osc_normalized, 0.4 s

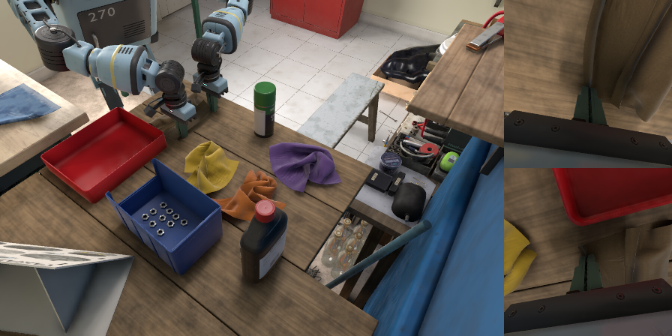R 609 -32 13, 1 0 -100, -96 -29 -1, 2. L 554 115 13, 1 0 -100, -95 -30 -1, 2. Base. Camera 1390 -309 750, -54 38 -75, 58 81 -1

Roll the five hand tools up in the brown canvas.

[-0.022, -0.010, 0.000, 0.000, 0.000, 0.000, 1.00, -0.019, -0.004, 0.000, 0.000, 0.000, 0.000, 0.91, 0.000, 0.000, 0.000]
